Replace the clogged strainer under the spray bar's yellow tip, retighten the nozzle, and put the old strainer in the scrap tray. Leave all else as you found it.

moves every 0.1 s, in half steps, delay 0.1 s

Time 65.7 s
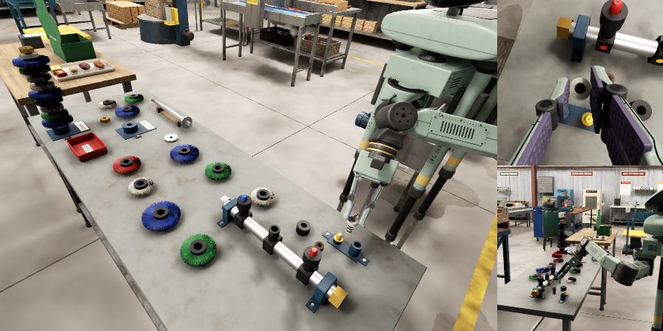C538 R566618356466578447415500553021e678587382

R397470498500518500500e415480469
R399472499500518500500e418484474
R399474501499518502500e418488479
R399482501499518502500e417492482
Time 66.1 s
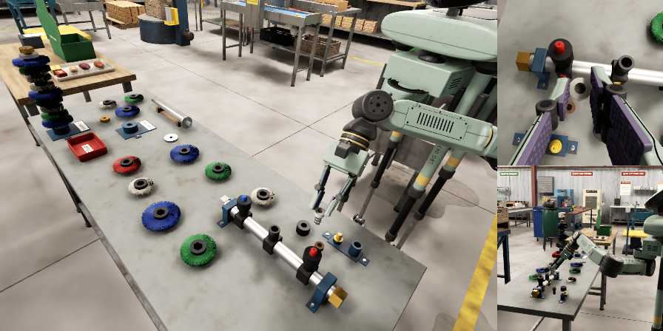C538 R545611356460578451423500564021e659582376

R401492500499518502500e420498486
R417514498499514502500
R439532497499510502500
R470540499
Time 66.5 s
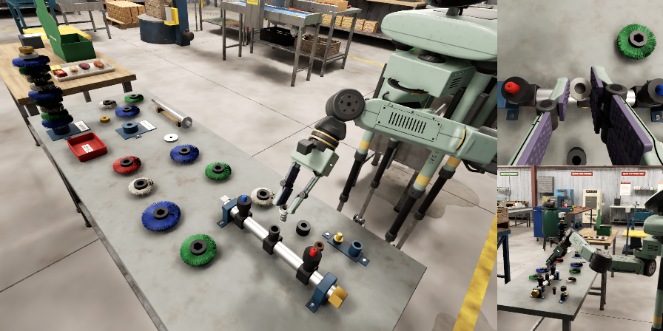C538 R525611356455578456430500572021e642581373

R491536501
R500522500
hold
hold
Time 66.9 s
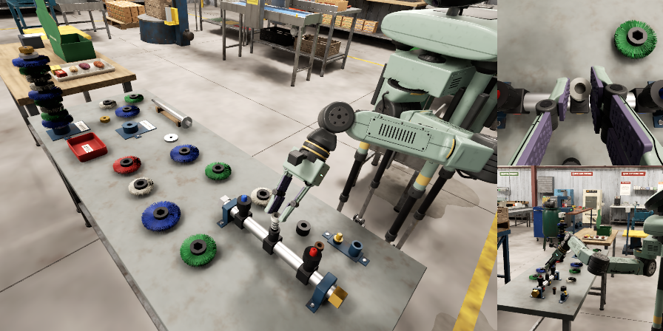C538 R523617356454577456431500573021e640585372

hold
R502502501
R502504501
R502508501
R500510500
R500512500
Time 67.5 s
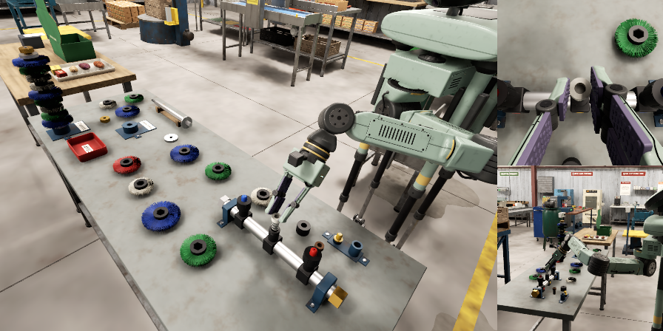C538 R523618356454577456431500573021e640585372

R500512500
R500512500
R500512500
R500512500
